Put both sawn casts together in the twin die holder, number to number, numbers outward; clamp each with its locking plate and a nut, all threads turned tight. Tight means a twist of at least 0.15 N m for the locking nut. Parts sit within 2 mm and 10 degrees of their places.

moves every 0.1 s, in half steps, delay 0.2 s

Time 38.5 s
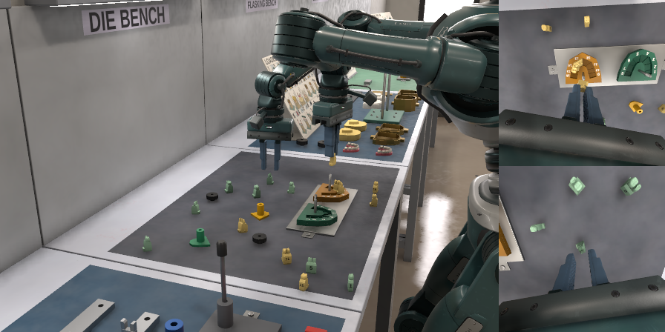C519 R512611573500600500403500523022e569528612 L546595549500600500441500419007e521522482

L497536501
L500528500
L498518499
hold
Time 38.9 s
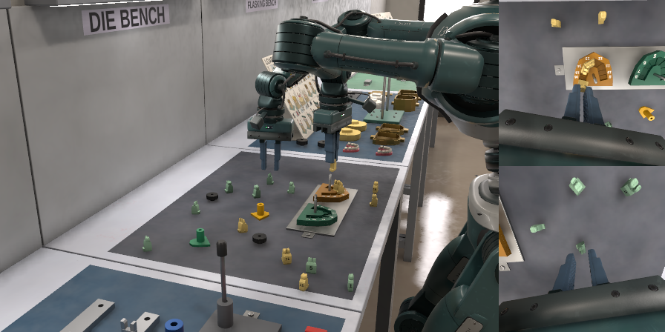C519 R512611573500600500403500522022e569528612 L547602553501600500443500418007e521526486

hold
L500500500
hold
L500502500
R500506500500502500500 L499510497
R498510499 L499520497497500501500
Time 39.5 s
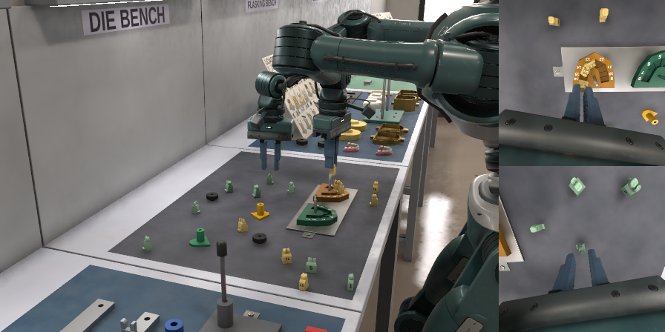C519 R512611573500600500403499522022e569528612 L547604552501600500443500418007e521527486

R498516499 L499526497
R500518500 L499528497
R500514500 L501524498
R501510498500500500478 L503518499
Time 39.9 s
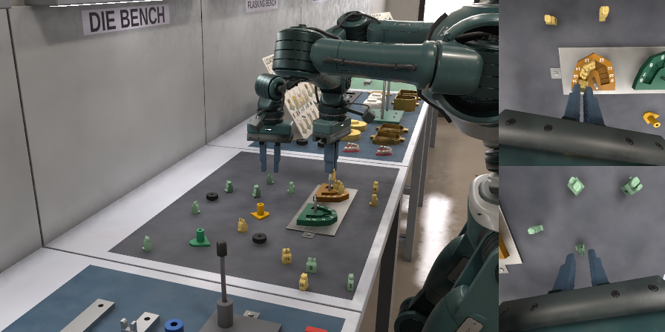C519 R512613573500600500403500523022e568529611 L547608552500600499443499418007e521529487

L503512499
L500508500
L500506500
L500506500
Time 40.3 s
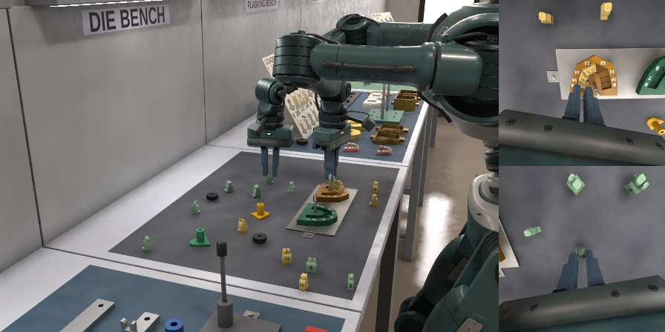C519 R512615573500600500403500523014e568531611 L547612552500600499443499418007e521532487

L500506500
L500506500
hold
hold
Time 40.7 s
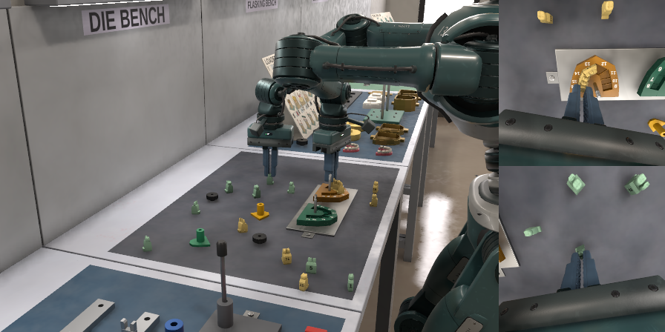C519 R512616573500600500403500523006e568531611 L547613552500600499443499418007e521532487

hold
L500500500500500500510
L500500500500500500506
hold
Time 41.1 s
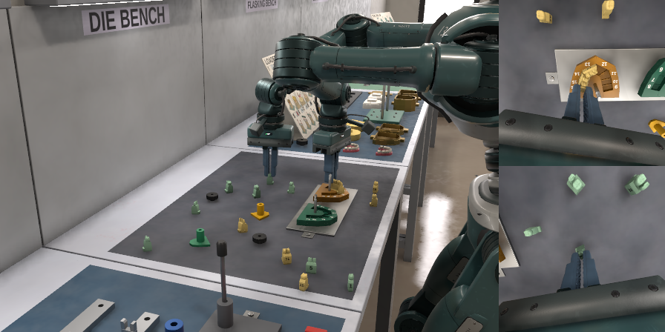C519 R512615573500600500403500523006e568531611 L547614552500600499443499418007e521533487

hold
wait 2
L500492500
L500478500e499480496
L500460500e501470498
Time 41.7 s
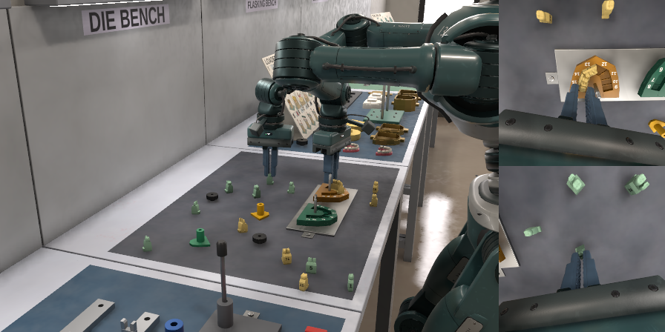C519 R512615573500600500403500523006e568531611 L547614552500600499443499418013e521533487

L500444500
L494446494500500500509
L481468481500502500500
L457486459500506500500
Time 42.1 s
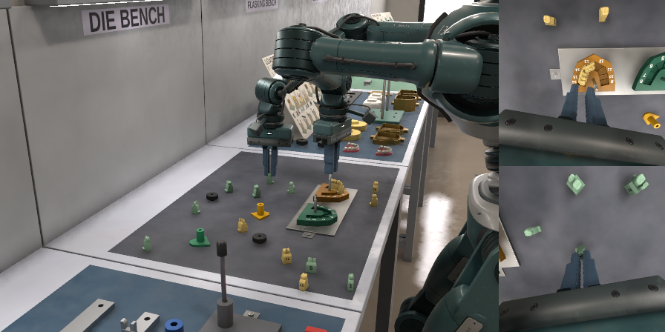C519 R512615573500600500403500523006e568530611 L547606552500600499443499418013e521527486

L430496436500512500500
R502492492500508500500 L411500417500514500500
R508478482500522500500 L402500407500514500500e498494384
R519456460500544500500 L399502402500516500500e506496389
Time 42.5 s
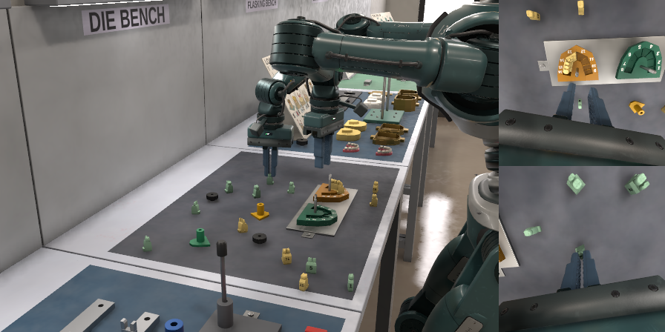C519 R512616573500600500403500523006e568531611 L541601546500600499441499419022e519525475

R534434435500572500500 L397504402500516500500e513502395
R542432415501592498500 L397510402500516500500e517508409
R547454408501602498500 L400522405500516500500e518512424
R550476405499606497500 L408532414500514500500
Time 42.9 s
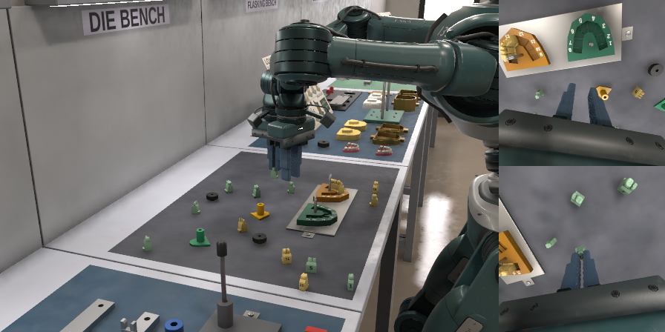C519 R516607565499600500415499552006e568524609 L518602523500600500431500427022e520525452

R550490405498610499500 L421538426500512500500
R550498403500612500500 L442536446500510500500
R551504401500612500500e485468422 L468528469499506502500
R550508403500610500500e488470414 L487516489
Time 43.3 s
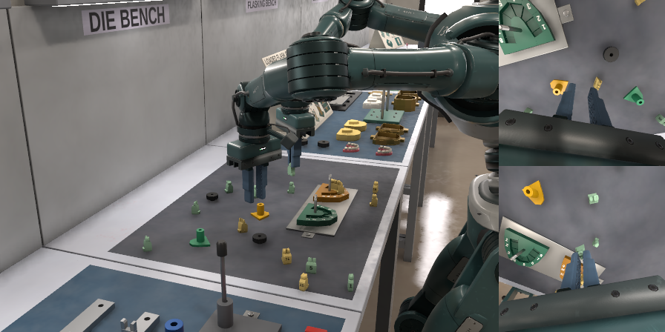C519 R526600545500600501473499596006e566515600 L499608504501600500424501435022e524529438

R547512408498606499500
R540514422498590499500e491502436
R528512446501564498500e492518466 L500500500
R517506468500538500500e493522489
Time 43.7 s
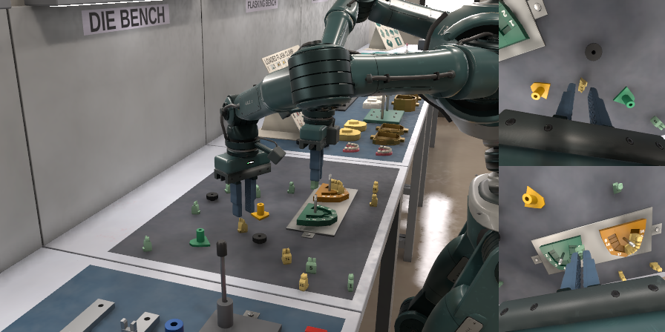C519 R536602527500600501541499591006e563509583 L495612500500600500423500437022e524531437

R506502487498516499500e496512499
R501500496498504499500e499502502
hold
hold
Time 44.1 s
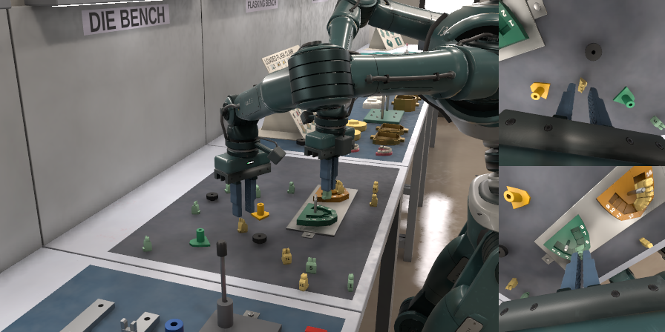C519 R541604517500600501574500567006e562512578 L495612500500600500423500437022e524531437

R499510502 L500508500
R501518503 L497516501
R502524501e494520498 L497520501
R500526500e494526500 L498518499
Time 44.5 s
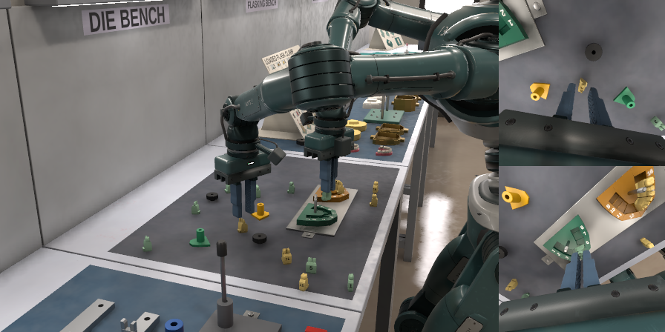C519 R541605517500600500574500567006e562512578 L495613500500600500423500437022e524531437

R500524500e494526504 L500514500
R500518500e494526504 L500510500500500500478
R498512499
R500510500 L500502500
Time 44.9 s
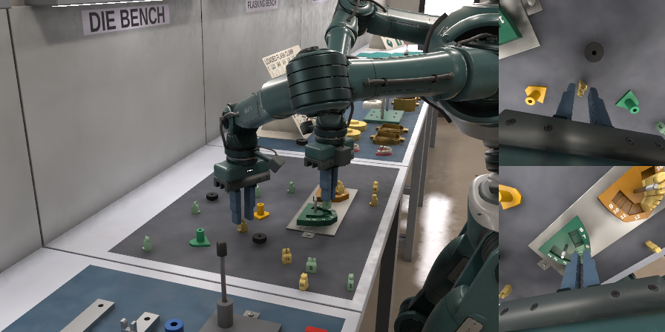C519 R541610517500600500574499567006e561517578 L494616500500600500423500437022e524533438

R500508500
R500506500
R500506500
Re499510504
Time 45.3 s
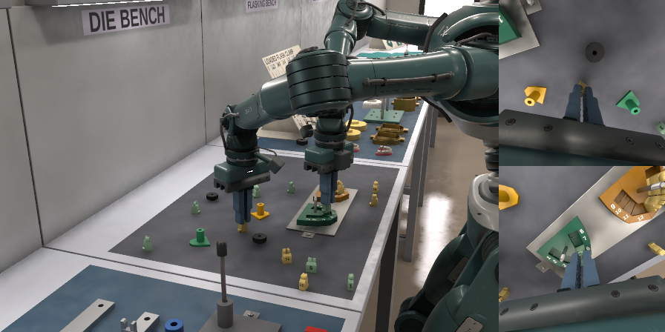C519 R541612517500600500574500567006e560520578 L494617500500600500423500437006e524533438

R500502500
hold
hold
hold
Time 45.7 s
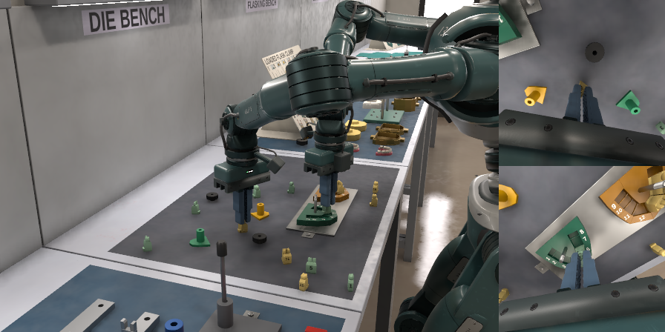C519 R541613517500600500574500567006e560521579 L494617500500600500423500437006e524533438

R500500500502502501510
R500500500502502501507
R500500500500500500500
hold
hold
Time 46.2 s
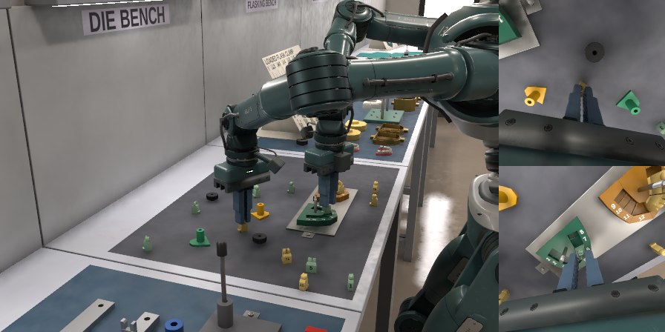C519 R541613517500600501575499567013e560521578 L494617500500600500423500437006e524533438

hold
R500492500
R500478500
R500458500
R500440500
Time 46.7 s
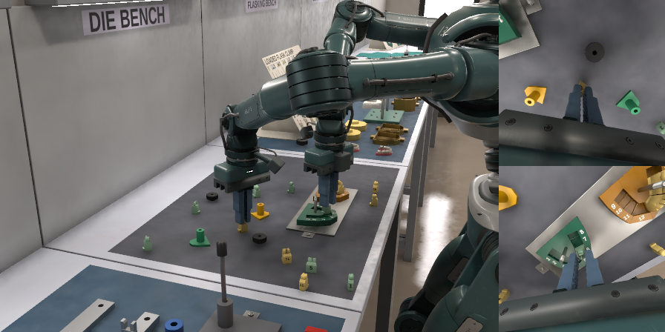C519 R541612517500600501574500567013e560521579 L494617500500600500423500437006e524533438

R504442508500500500509
R508462520500502500500
R514484542500504500500 L507492504500506500500
R522496570500508500500 L520478515500516500500
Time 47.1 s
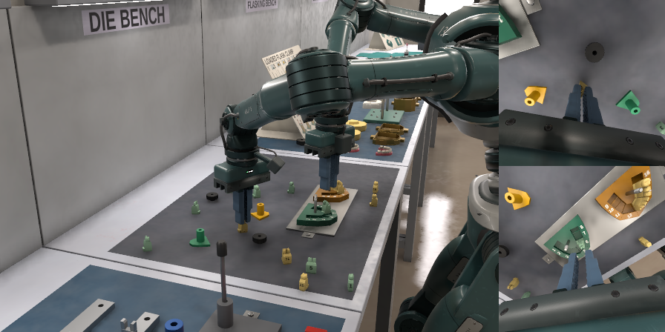C519 R541602518500600501574500567016e562514581 L494617500500600500423500437006e524533438

R529500591500510500500 L546456534500534500500
R533500599500510500500 L573432553500556500500e496466513
R534500603500510500500e539484588 L594432566500572500500e492460531
R534500603502510501500 L604452574500580500500e487470548
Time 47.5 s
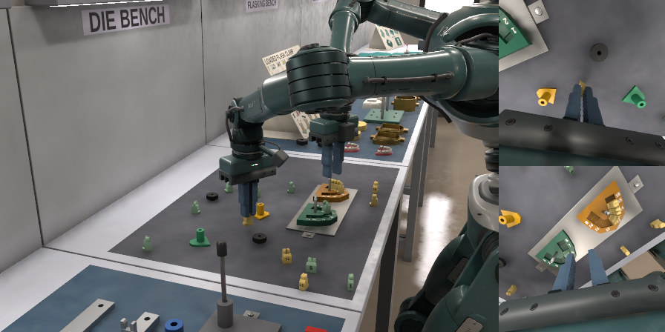C519 R545600531499600500578500563022e565510593 L499612503500600500415500447006e524531438

R535502606503510499500 L612478576499584497500e484482564
R533500605501510498500 L612488576499584497500
R533506605500510500500 L610498575498584499500
R536510604502510501500 L610502577500584500500
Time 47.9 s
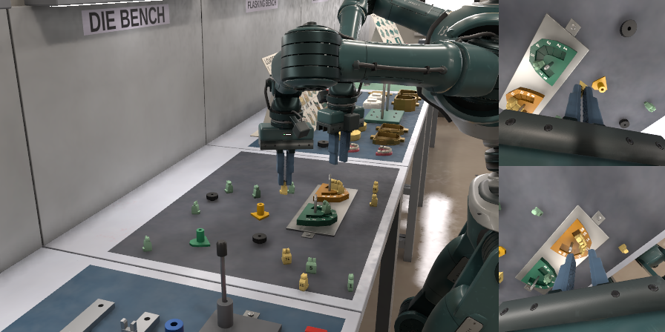C519 R552599553499600501582500557022e574506612 L520601519499600500400499500006e521524447

R533512595503510499500e571522580 L601510570501578498500
R527512580501508498500e567536572 L586514559501564498500
R518512556500506500500e552536553 L560516542501546498500
R511508531e531526529 L531512522502524501500
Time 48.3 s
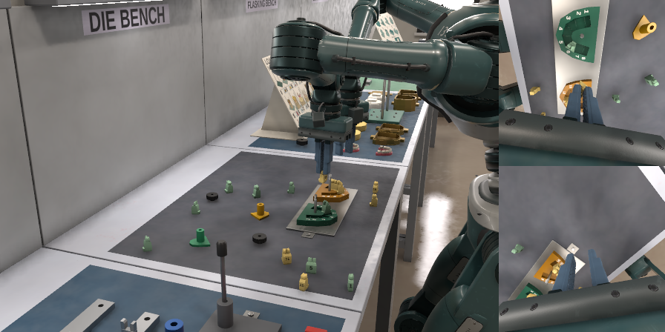C519 R559601574499600501586501551022e589508630 L542602535500600499418500557006e519525468

R503504511e513514513 L510508507502508501500
Re501508503
hold
L500500500500500500500
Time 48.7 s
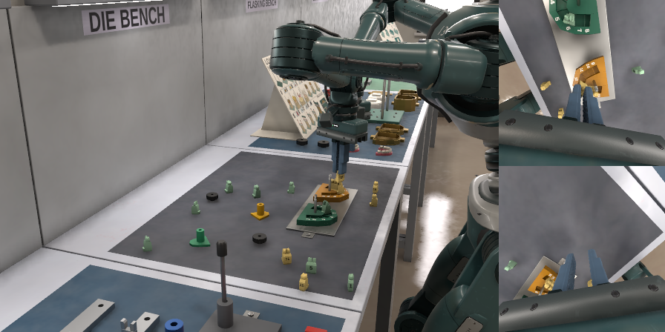C519 R562603582499600500587501549022e597513638 L550604541499600500432500573006e519527477

hold
L499504497
L499514497498500499500
L498522499
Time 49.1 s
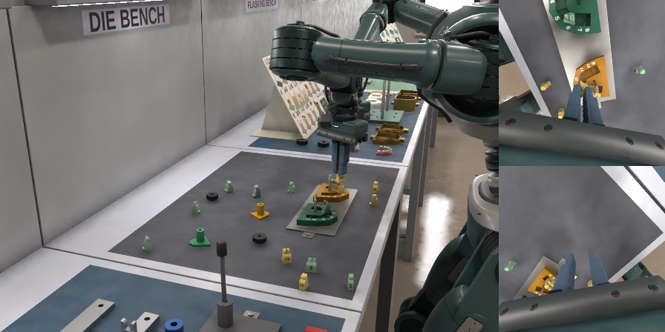C519 R562603582499600501587501549022e597514638 L550604541499600500432500573006e519527477

L500526500
L502524501
L502522501
L501516503
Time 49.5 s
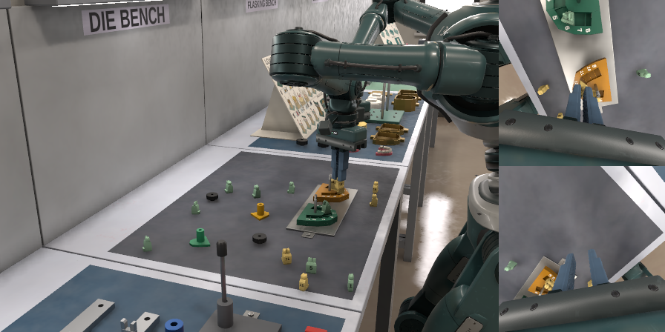C519 R562603582499600501587501549022e597514638 L550608541500600499432501573006e519529478

L501510503
L500508500
L500506500
L500506500
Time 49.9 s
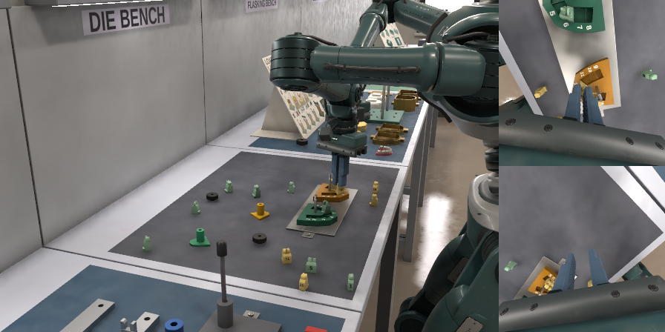C519 R562603582499600501587501549022e597514638 L551612541500600499432500573006e519531479

L500506500
hold
hold
hold
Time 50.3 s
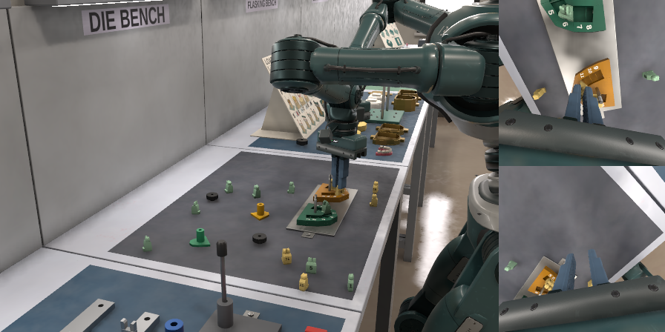C519 R562603582499600501587501549022e597514638 L551613541500600499432500573006e519532479

L500500500500500500510
L500500500500500500507
hold
hold
hold
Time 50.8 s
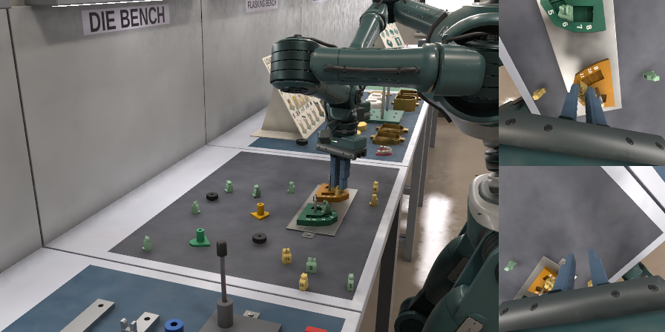C519 R562603582499600501587501549022e597514638 L551613541500600499432500573013e519532479

hold
L500492500e500488500
L500478500
L500462500
L500444500
R501496498 L499446491500504500509
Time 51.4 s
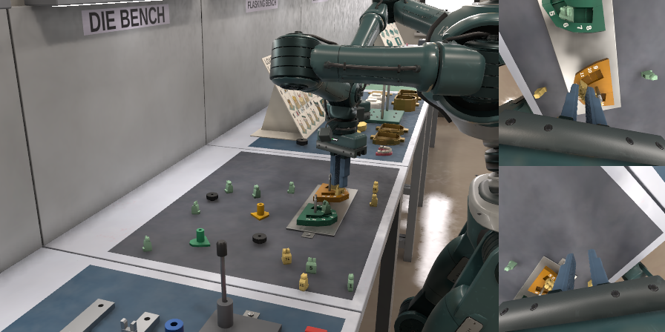C519 R562603582499600501587501549022e597514638 L551611541500600499432500573013e519530479

R503492497 L493466477500508500500
R509492486500492500500 L482488446500518500500
R517494468501480498500 L469498412500530500500e498488403
R528496446501470498500 L462500385500540500500e506488370
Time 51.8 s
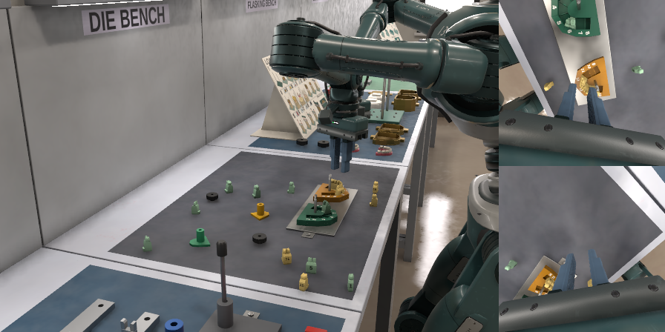C519 R562602581499600500587501549022e597513638 L550602539500600499434500575022e519525475

R537498432500462500500 L459500373500544500500e520492353
R544502424500456500500 L458500369498546499500
R544504422500454500500 L456500368498548499500
R540518429500458500500 L454504368500548500500
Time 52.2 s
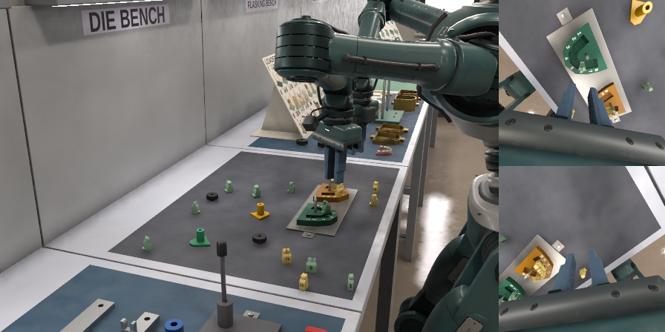C519 R568601572499600501576500565022e591512633 L543601517499600500456500590022e521523450

R534538440500464500500 L456510368500546500500
R524548457500474500500 L456518368498546499500
R512542476498486499500e469526471 L456528368498548499500
R502526492 L460536378497544501500
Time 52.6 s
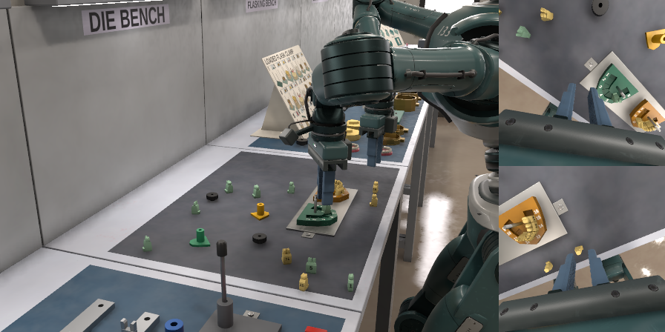C519 R576605557499600501553499585022e578515622 L534602489500600500488500599022e537526417

L466538397497536501500
R500502500500500500500 L475534427498526499500
L486524460500516500500
L494512486
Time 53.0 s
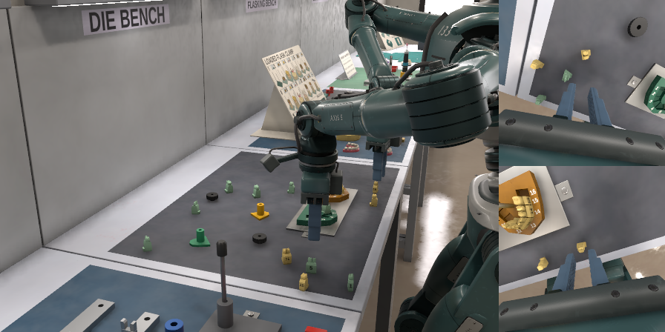C519 R577611554499600501547500588022e574519618 L527609464500600500519501598022e558533399

L497504497
hold
L500500500
hold
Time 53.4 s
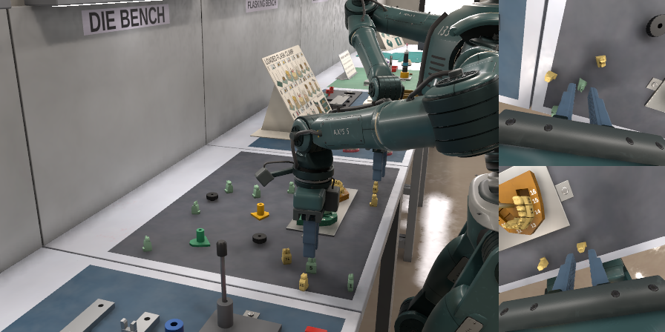C519 R577611554499600501547500588022e574519618 L525612458500600500526500597022e562535397

R500504500 L500504500
R500508500 L500508500
R500514500 L500514500
R502518501 L500518500
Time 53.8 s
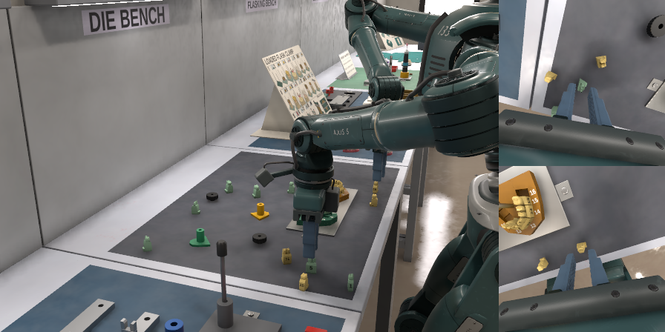C519 R577612554499600501547500588022e574519618 L525613458500600499525501597022e561534397

R502516501 L500518500
R500512500 L500512500
R500508500 L499506502
hold
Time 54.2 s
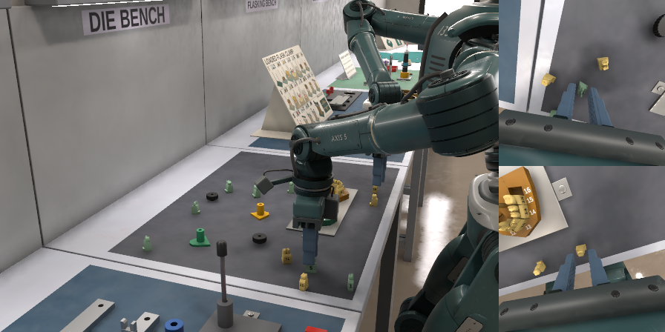C519 R577615554499600501547500588022e573522618 L525616458500600499525501597022e560535398

hold
R498500499500500500478 L500500500500500500478
hold
hold
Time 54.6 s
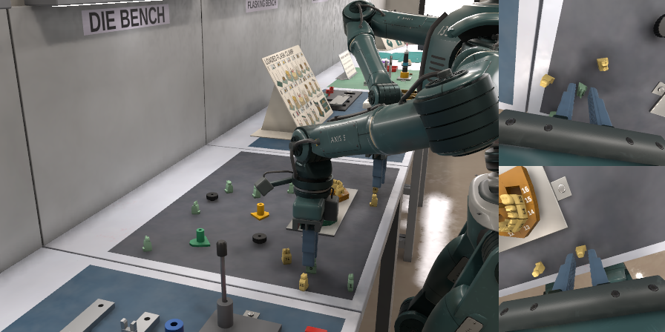C519 R577616554499600501547500588022e573523617 L525617458500600499525501597022e560535398

hold
hold
hold
hold
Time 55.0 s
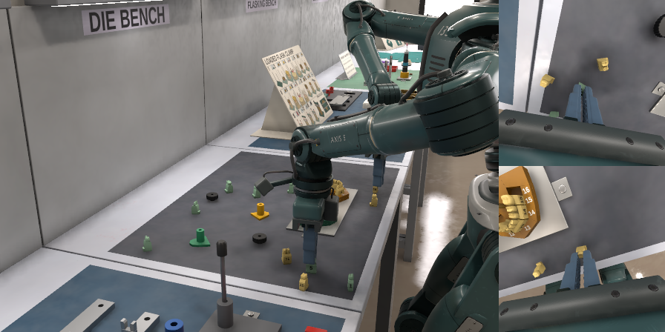C519 R577616554499600501547500588007e573523617 L525617458500600499525501597005e560535398

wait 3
L504486514500486500500
L510468533500468500500
L520446561500442500500
L525434584500418500500
L531444594500406500500
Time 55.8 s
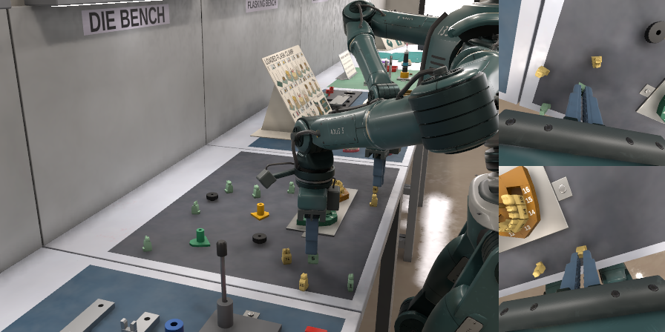C519 R577616554499600501547500588007e573523617 L526612463500600499510501600005e558534399

L530466596500406500500
L531484594501404498500
L530494596501404498500
L532500596502404501500e426492598
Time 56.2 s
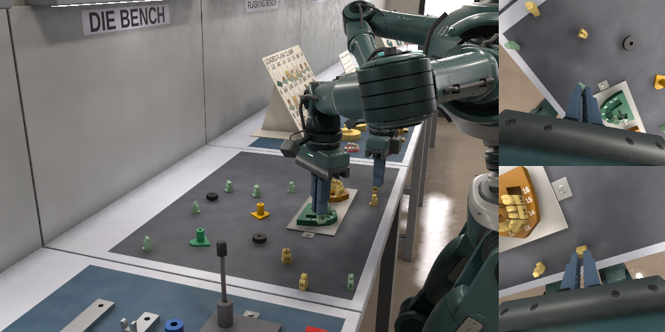C519 R577616554499600501547500588007e573523617 L532602483499600499447500585005e544530409

L531508598502402501500e433496609
L531512594502404501500
L523512571501426498500
L515510545500454500500
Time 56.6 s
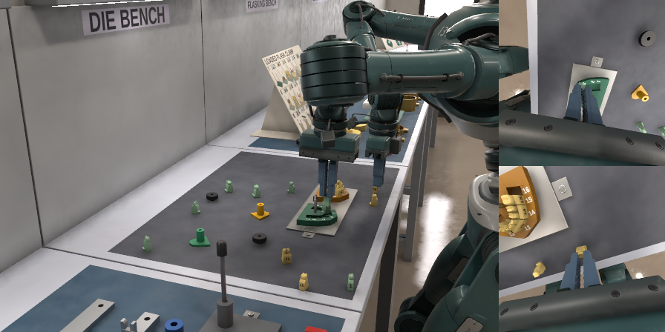C519 R577616554499600501547500588007e573523617 L537602501499600499408500540005e528528430

L507506519502478501500
L500502506502492501500
hold
hold
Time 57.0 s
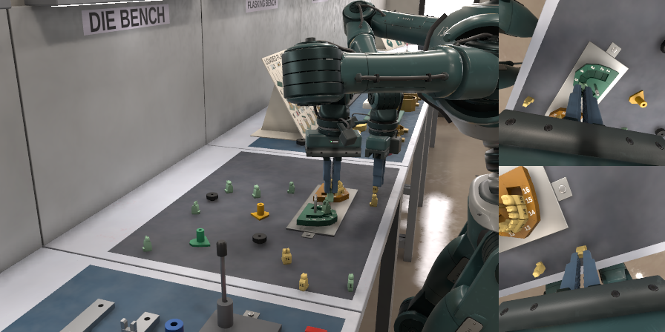C519 R577616554499600501547500588007e573523617 L541605512500600500400500503005e522530443

L501508498
L499518497
L499526497
L501528498
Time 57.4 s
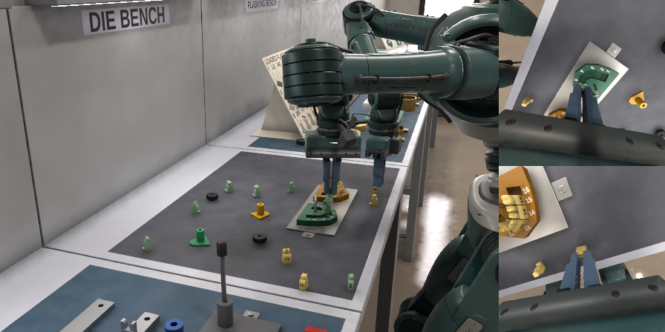C519 R577616554499600501547500588007e573523617 L541606512500600500400500502005e522531442

L500524500
L499518502
L499512504
L501508503
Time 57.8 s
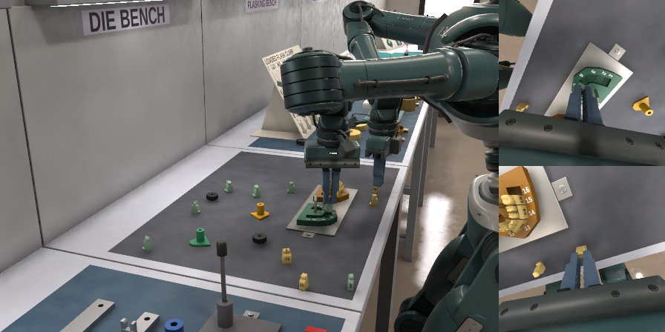C519 R577616554499600501547500588007e573523617 L541611512500600500400500502005e522534443

L500506500
L500506500
L500506500
L500506500
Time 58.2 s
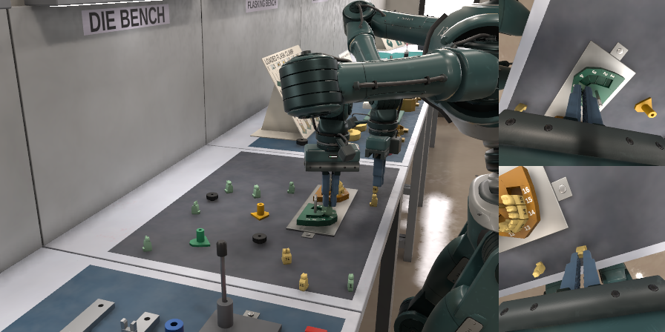C519 R577616554499600501547500588007e573523617 L541613512500600500400500502005e522535444

hold
L500500500499500497500
hold
L500500500500500500500
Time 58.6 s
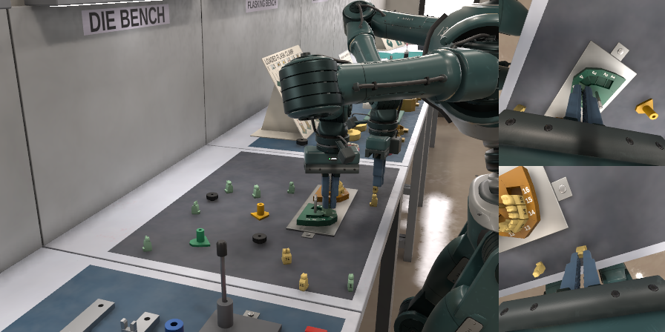C519 R577616554499600501547500588007e573523617 L541614512500600500400500502005e522536444

hold
hold
R499484502500496500500 L500500500500500500510
R497468501500490500500 L500500500500500500508
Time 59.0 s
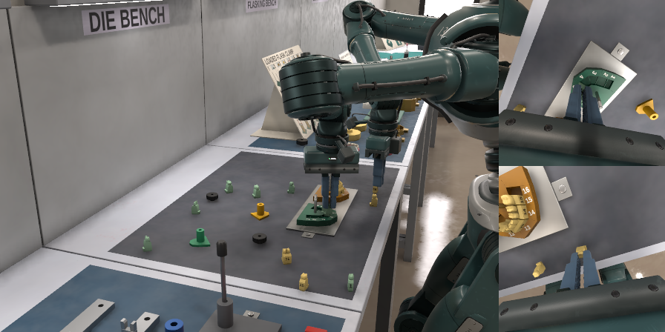C519 R577616554499600501547500588007e573523617 L541614512500600500400500502005e522536444

R489448501500472500500
R481436500500450500500e518440502 L500498500
R471448499500426500500e515450499 L500486500
R466472500500410500500e509472499 L500474500
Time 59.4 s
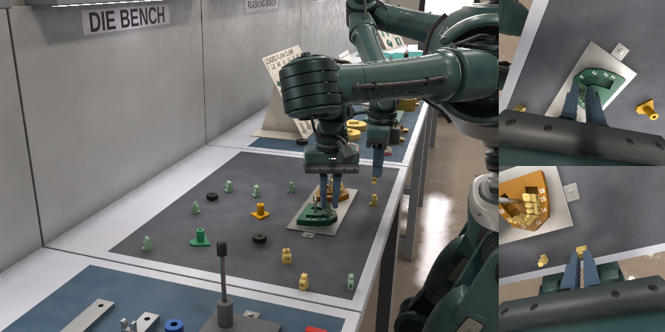C519 R576608554499600501534500594007e575518618 L541614512500600500400500502013e522536444

R464490501500402500500e503492499 L500464500
R464496501500400500500e498498499 L500462500
R464500501500400500500e496504499 L500474500
R463502498499400502500e496506499 L497490497500496500500
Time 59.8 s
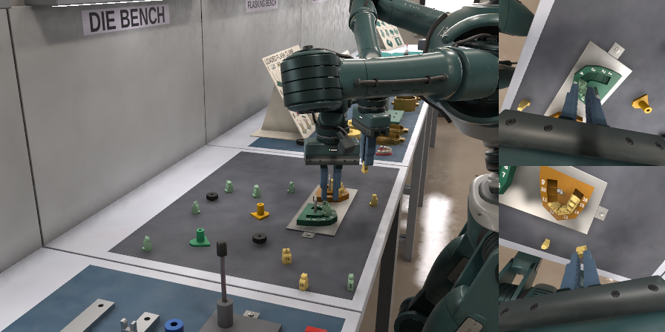C519 R569602554499600501471499596007e577510618 L541608512500600500400500502013e522533443

R462500500499400502500e498506499 L489498482500478500500
R464500501500400500500e496506499 L476500463500456500500
R465500499500402500500e495506496 L463500440500430500500
R465500499500402500500 L452500421500408500509
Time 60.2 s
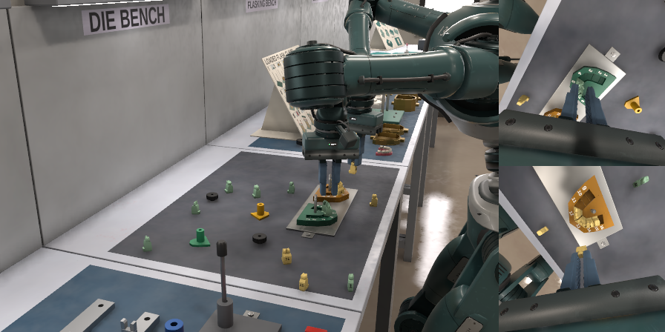C519 R561602554499600500415499553007e576512618 L539605510500600500400500492013e523531441

R464502501500400500500 L447502411500396500500e557500403
R464502501500400500500 L443504408500392500500
R464504501500400500500 L443512410500392500500
R464506501500404500500 L443520410500392500500
